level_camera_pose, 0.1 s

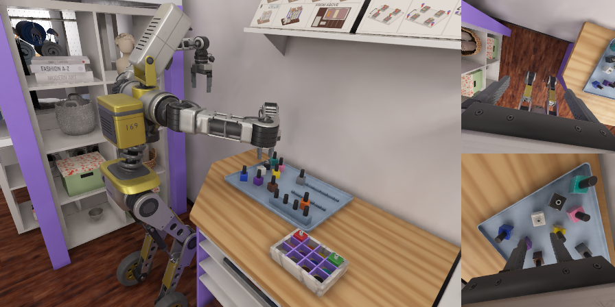R 179 517 1072, 0 100 -1, 89 0 45, 47. L -133 294 1365, 0 100 0, 69 0 -72, 110. Base. Camera 628, 2 43 90, 100 -5 0
R545629518500600499589500545047 L467574591500600500569500428110 B500500500

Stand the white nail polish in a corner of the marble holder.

R543632524500600500590500544047 L467573591500600500569500428110
